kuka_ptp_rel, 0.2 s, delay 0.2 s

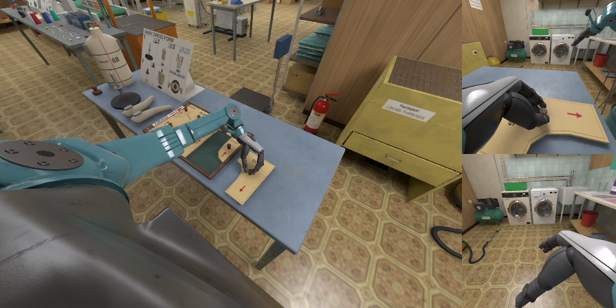R joints -23 0 -18 144 120 97 -58, 294 -311 89, 64 -18 -75, -33 -94 -6, 96, tips 15 -12 123, 21 106 124, 4 106 125. L joints 48 31 -37 56 97 -89 -44, 459 211 30, -57 -30 -77, -47 88 1, 11, tips 14 -33 125, 22 -60 126, 4 -58 125. Torso joints 314. Base. Head 38 50. Camera 127 47 565, 50 39 -77, 61 -79 0

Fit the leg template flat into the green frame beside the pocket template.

L: PTP_REL {A1 0.10, A2 0.75, A3 0.42, A4 2.22, A5 0.32, A6 -0.50, A7 1.93}
L: GRIP(0.0)
L: SET_thumb({thumb_x 1.0, thumb_y 1.4, thumb_z 0.8})
L: SET_index({index_x -0.4, index_y -1.4, index_z 1.0})
